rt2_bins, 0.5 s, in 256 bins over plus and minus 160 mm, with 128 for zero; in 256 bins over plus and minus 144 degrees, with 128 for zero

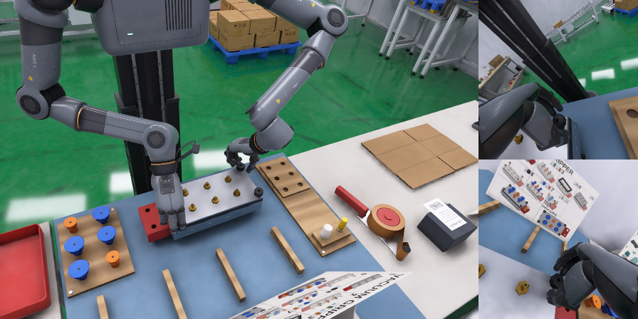R 424 -78 99, 1 1 -100, 98 -22 0, 38, tips 17 19 123, 26 73 124, 6 73 124, -13 40 67. L 308 180 100, 0 1 -100, 90 43 1, 37, tips 17 -20 123, 26 -74 125, 6 -74 124, -13 -40 67. Base. Camera 937 -230 821, -62 39 -68, 46 88 9

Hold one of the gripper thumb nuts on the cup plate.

0 128 128 128 128 128 128 155 128 128 128 128 128 128 128 128 128 128 128 128 127 128 128 128 128 142 188 128 124 128 128 135 127 128 135 128 128 128 128 128 128 128
